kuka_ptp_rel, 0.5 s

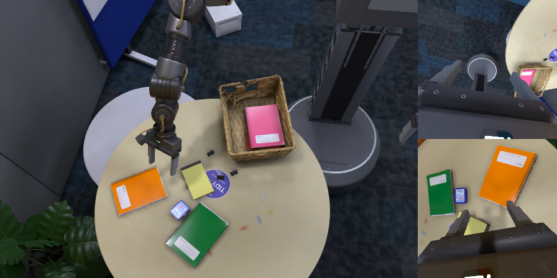R joints 69 69 -105 68 -24 -1 -61, 557 -662 839, 51 -8 -86, -39 -91 -14, 83. L joints 130 -3 -130 94 -46 37 -173, 518 33 1134, 0 0 -100, 0 -100 0, 110. Torso joints 800. Camera 972 -365 1879, -45 -14 -88, -17 98 -6

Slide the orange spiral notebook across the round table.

R: PTP_REL {A1 -3.87, A2 -9.96, A3 -0.14, A4 -15.71, A5 1.96, A6 -4.36, A7 2.15}
L: PTP_REL {A1 0.08, A2 0.03, A3 0.09, A4 0.19, A5 -0.01, A6 -0.08, A7 0.13}
